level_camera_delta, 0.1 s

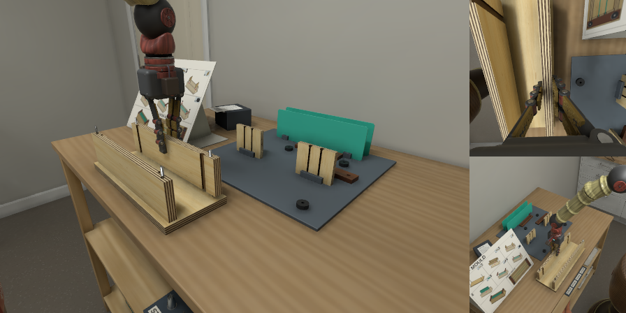R -168 233 616, -2 100 2, 73 0 69, 18. Base. Camera 325, -1 40 92, 100 1 0

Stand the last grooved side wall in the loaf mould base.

R501507501500500500483
